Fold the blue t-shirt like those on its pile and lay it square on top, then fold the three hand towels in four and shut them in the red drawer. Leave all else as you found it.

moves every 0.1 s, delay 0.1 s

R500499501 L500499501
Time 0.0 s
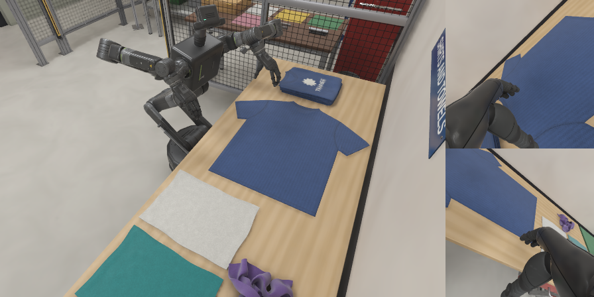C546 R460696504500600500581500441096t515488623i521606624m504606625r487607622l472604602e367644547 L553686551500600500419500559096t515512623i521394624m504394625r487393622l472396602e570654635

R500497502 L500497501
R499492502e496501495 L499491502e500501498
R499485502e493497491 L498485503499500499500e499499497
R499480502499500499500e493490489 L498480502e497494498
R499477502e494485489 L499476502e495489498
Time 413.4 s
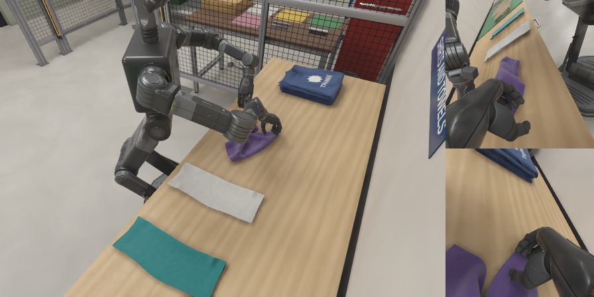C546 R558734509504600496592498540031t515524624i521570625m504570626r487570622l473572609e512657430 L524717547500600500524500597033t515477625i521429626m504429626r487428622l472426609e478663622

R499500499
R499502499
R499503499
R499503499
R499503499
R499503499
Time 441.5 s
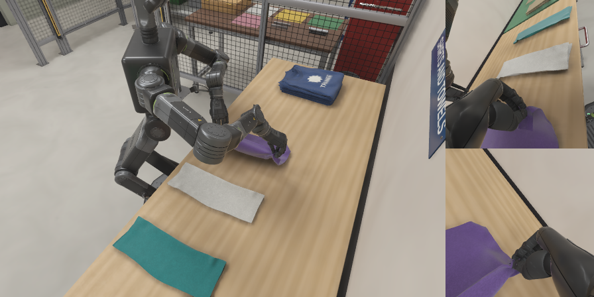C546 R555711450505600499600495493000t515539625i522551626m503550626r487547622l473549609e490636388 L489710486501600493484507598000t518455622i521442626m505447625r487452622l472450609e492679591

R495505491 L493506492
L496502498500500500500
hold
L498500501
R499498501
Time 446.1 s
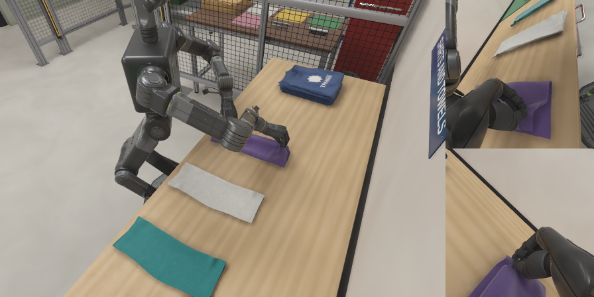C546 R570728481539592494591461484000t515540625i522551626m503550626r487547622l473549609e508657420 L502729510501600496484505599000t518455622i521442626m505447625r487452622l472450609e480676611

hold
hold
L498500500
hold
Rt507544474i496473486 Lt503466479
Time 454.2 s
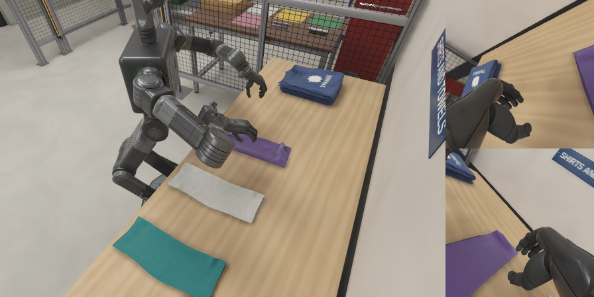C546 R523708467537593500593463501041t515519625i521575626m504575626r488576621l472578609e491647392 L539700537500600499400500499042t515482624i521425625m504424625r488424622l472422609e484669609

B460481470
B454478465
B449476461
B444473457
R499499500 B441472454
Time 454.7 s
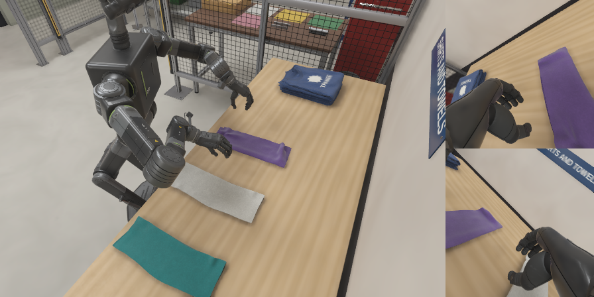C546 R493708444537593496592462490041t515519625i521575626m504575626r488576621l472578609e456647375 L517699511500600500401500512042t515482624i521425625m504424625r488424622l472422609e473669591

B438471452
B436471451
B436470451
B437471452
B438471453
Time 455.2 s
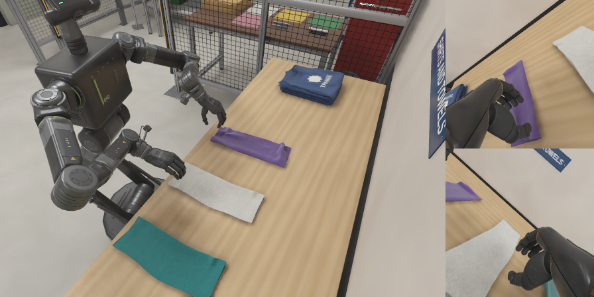C546 R447708417536593489589462473041t515519625i521575626m504575626r488576621l472578609e399647357 L483699480500600500404500529042t515482624i521425625m504424625r488424622l472422609e455669567

B443473456
B448475460
B452477463
B458480468
B465483473
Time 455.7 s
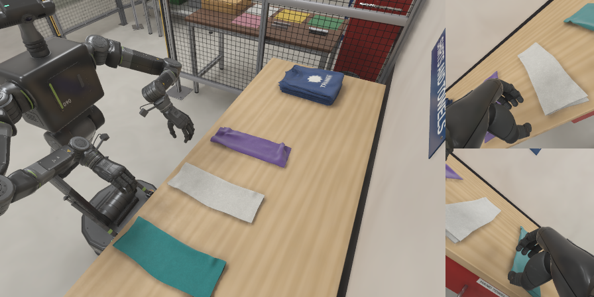C546 R405708402534593484583462460041t515519625i521575626m504575626r488576621l472578609e346647350 L450699458500600500410500543042t515482624i521425625m504424625r488424622l472422609e435669548

B473487479
B481491485
B490495492
hold
hold
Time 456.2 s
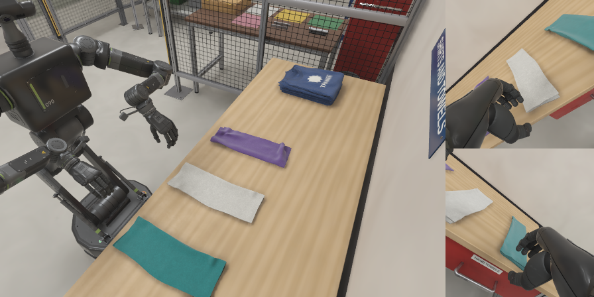C546 R388707399533592482581462455041t515519625i521575626m504575626r488576621l472578609e323647350 L436699452500600500413500549042t515482624i521425625m504424625r488424622l472422609e425669541

hold
hold
hold
Rt500499499
Rt512505500i501510500m500503501r500501500
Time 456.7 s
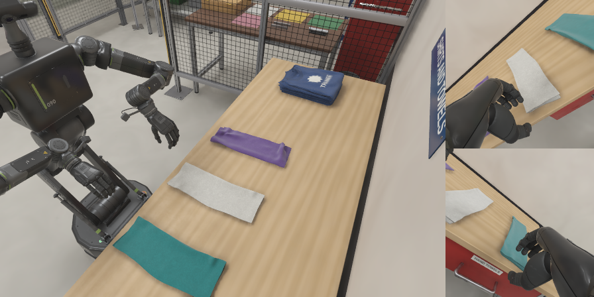C546 R389708398533593482581462455041t515519625i521575626m504575626r488576621l472578609e323647350 L437699452500600500413500549042t515482624i521425625m504424625r488424622l472422609e425669541

Rt539524493i502531496m500523503r499510501l499503500
Rt552546479i504550486m500546498r498532499l496513498
Rt540562462i505553475m500562484r496552489l492527491
Rt504565454i504534479m500553475r496550482l490535482
Rt486545467r497532483l492530480
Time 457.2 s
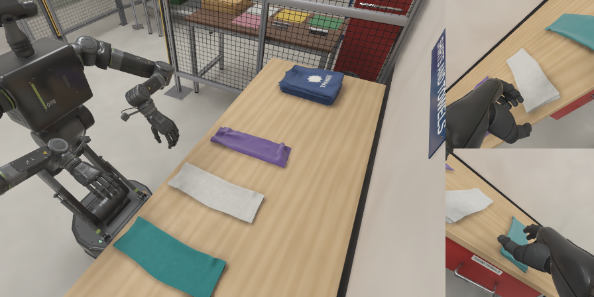C546 R389708398533593482581462455045t573571598i525631608m504632620r485618617l466597604e323647350 L437699452500600500413500549042t515482624i521425625m504424625r488424622l472422609e425669541

Rt490518486i501506495r499513490
Rt497502499i499496503m501501499
Rt502497502i498474512m501483511r501495503l500499501
Rt501497503i497452510m501456515r502471511l503485510
Rt503496504i498450498m500445507r503450507l506465511
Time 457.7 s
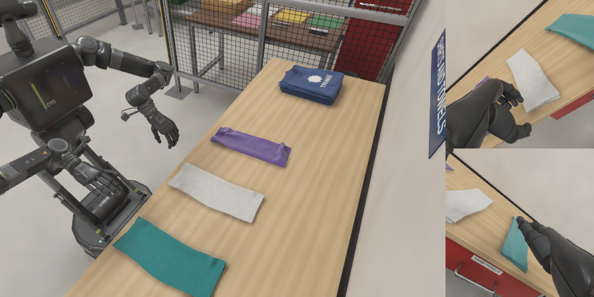C546 R389708398533593482581462455016t561601576i525623611m505641612r483635606l460620588e323647350 L437699452500600500413500549042t515482624i521425625m504424625r488424622l472422609e425669541

Rt503496503i499469494m500456497r503452499l507457502
Rm500478494r502469491l505466494
Rt501498501i500496498m500491496l502482493
Rm500495497
R499500501
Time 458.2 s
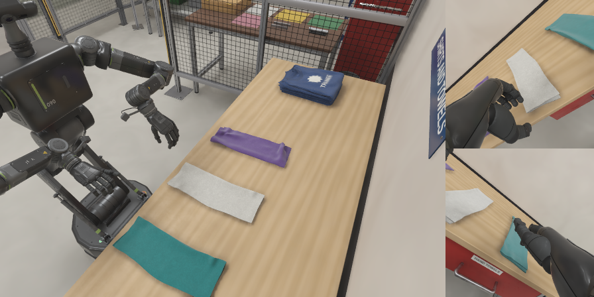C546 R389708398533593482581462455000t564596579i524581606m505586613r487579606l468570592e323647350 L437699452500600500413500549042t515482624i521425625m504424625r488424622l472422609e425669541

R498509504499500498500
R496520508498500497500
R495528511498500496500
R494531512497499495500
R495533511497499494500e500536513
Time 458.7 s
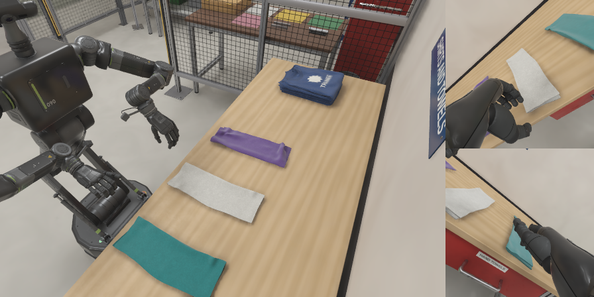C546 R388717402537590480579457456000t565595580i524580605m505584611r487579606l468569591e325654352 L437699452500600500413500549042t515482624i521425625m504424625r488424622l472422609e425669541

R496534509497500494500e494538514
R497536508497500494500e491538515
R497538506497499494500e495532515
R498538503497499494500e496528516
R499537501496500493500e491529517
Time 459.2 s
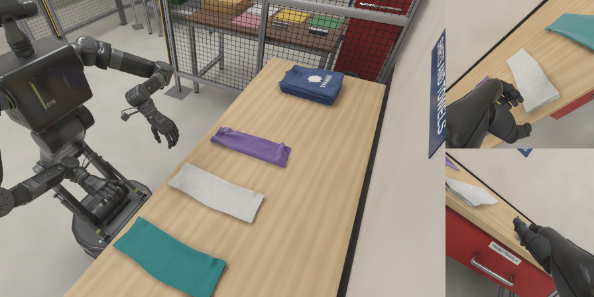C546 R386736406547584475575447460000t565595580i524580605m505584611r487579606l468569591e323673360 L437699452500600500413500549042t515482624i521425625m504424625r488424622l472422609e425669541

R500537500496500493500
R501537499496500493500
R503535499496500493500
R504533498497500493500
R505530497497500494500e505518520
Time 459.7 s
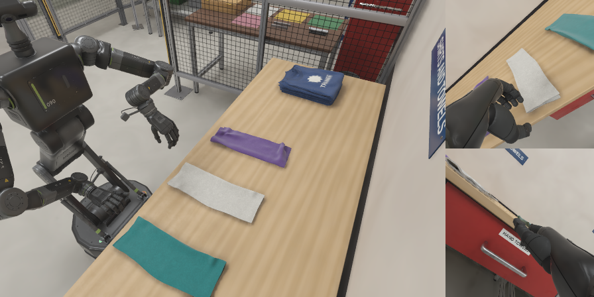C546 R388756405558576469567434465000t565595580i524580605m505584611r487579606l468569591e321687370 L437699452500600500413500549042t515482624i521425625m504424625r488424622l472422609e425669541

R505526497497500495500e507515519
R504516498498500497500
hold
hold
hold
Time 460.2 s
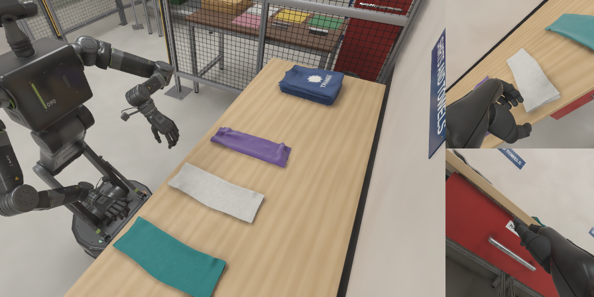C546 R390765404562571467563429467000t565595580i524580605m505584611r487579606l468569591e323694378 L437699452500600500413500549042t515482624i521425625m504424625r488424622l472422609e425669541

hold
hold
R500500499
hold
R500499499
R500499500
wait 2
R505501497500500498500
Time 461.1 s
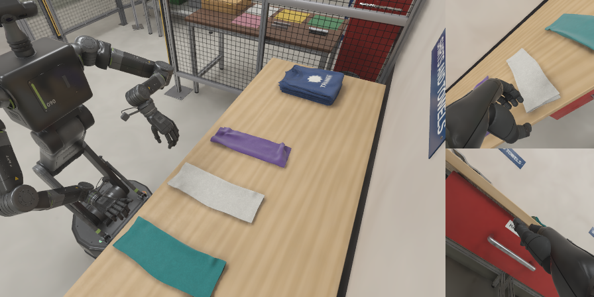C546 R390765404562571466563429467000t565595580i524580605m505584611r487579606l468569591e323693377 L437699452500600500413500549042t515482624i521425625m504424625r488424622l472422609e425669541

R511503495499500497500
R514505494498500496500
R515506493498500496500
R515507493498500496500
R515508493498500496500
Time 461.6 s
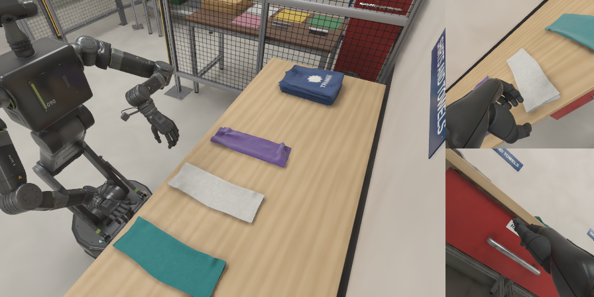C546 R396767401566567465559425468000t565595580i524580605m505584611r487579606l468569591e325695381 L437699452500600500413500549042t515482624i521425625m504424625r488424622l472422609e425669541

R514509493498500496500
R514508493498501497500
R512509494
R509508495500500499500
R505505496
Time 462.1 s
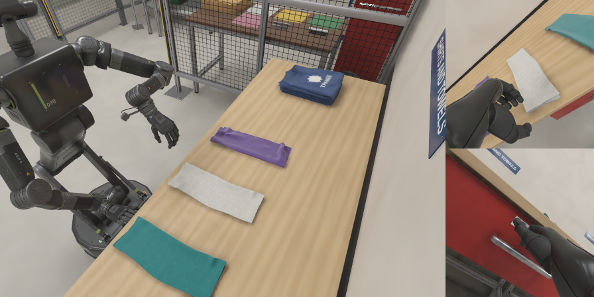C546 R404772397569562462554421471000t565595580i524580605m505584611r487579606l468569591e328699388 L437699452500600500413500549042t515482624i521425625m504424625r488424622l472422609e425669541

hold
hold
hold
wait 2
R500501500
R500503500
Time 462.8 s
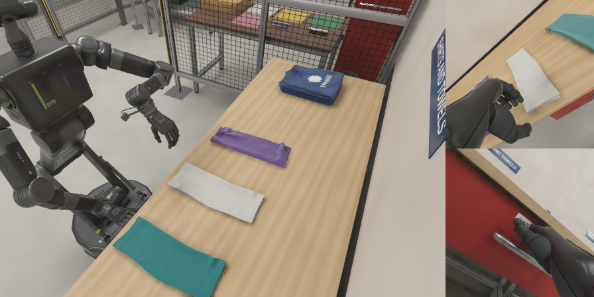C546 R406774396570561463554421471000t565595580i524580605m505584611r487579606l468569591e329700390 L437699452500600500413500549042t515482624i521425625m504424625r488424622l472422609e425669541

R499505501
R499505501
R500499500
Rl501498500
R500498499
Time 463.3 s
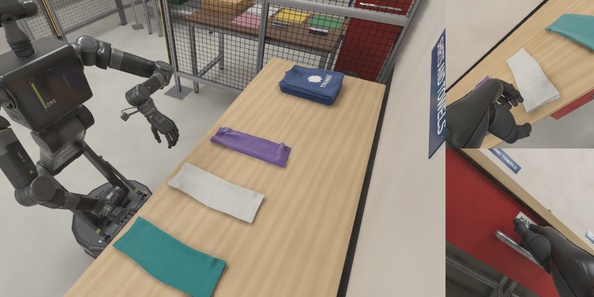C546 R406775396570561462554421471000t565595580i524580605m505584611r487579606l468569591e329700391 L437699452500600500413500549042t515482624i521425625m504424625r488424622l472422609e425669541

Rl500499500
hold
hold
Rl501505499
Rl503512501
Rl503503503
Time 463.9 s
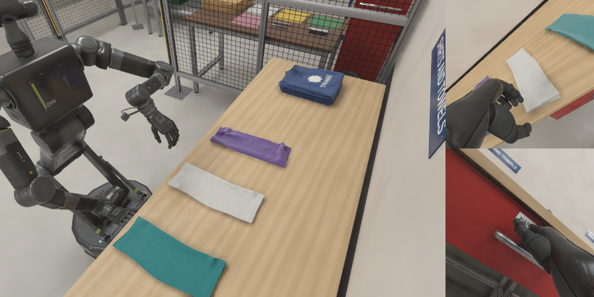C546 R406775396570561463554421471000t565595580i524580605m505584611r487579606l469571591e329700391 L437699452500600500413500549042t515482624i521425625m504424625r488424622l472422609e425669541

Rl501495504
Rl499495504
Rl498494504
Rl499494503
Rl500494503
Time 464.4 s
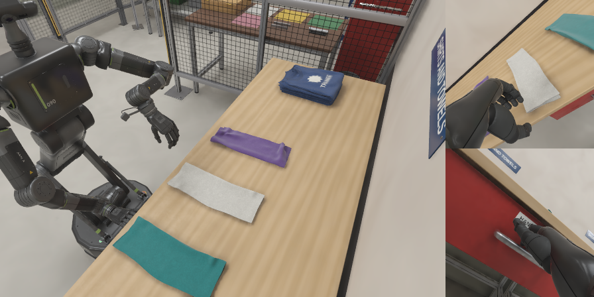C546 R406774396570561463554421471000t565595580i524580605m505584611r487579606l469570597e329700391 L437699452500600500413500549042t515482624i521425625m504424625r488424622l472422609e425669541

R499500500l500494503
Rl500494503
Rl500494503
hold
Rl501494502
R500505499l502494502
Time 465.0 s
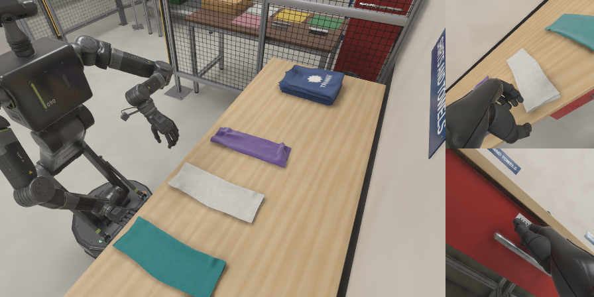C546 R406774396570561462554421472000t565595580i524580605m505584611r487579606l469568603e329700390 L437699452500600499413500549042t515482624i521425625m504424625r488424622l472422609e425669541

R499507500l502494502
R498508501l502494502
R499499500500500500500l501495502
R498496501500500500500l499499502
Rl496506502
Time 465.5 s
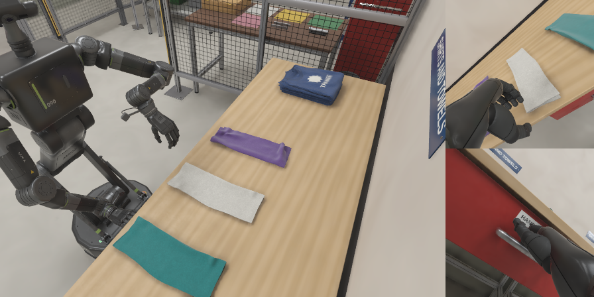C546 R406775395570561462554421472000t565595580i524580605m505584611r487579606l472568607e329700391 L437699452500600500413500549042t515482624i521425625m504424625r488424622l472422609e425669541

Rl493514500
Rl492514499
Rl497511499
Rl501504501
R499500501501500500500
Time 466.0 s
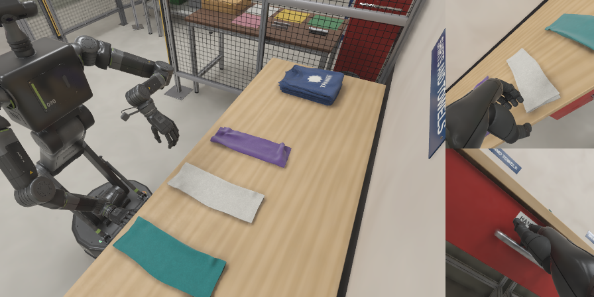C546 R406775396570561462554421471000t565595580i524580605m505584611r487579606l464582608e329700391 L437699452500600500413500549042t515482624i521425625m504424625r488424622l472422609e425669541

R499502501l502500501
R499503500
R499504500
R499504500
R500504500
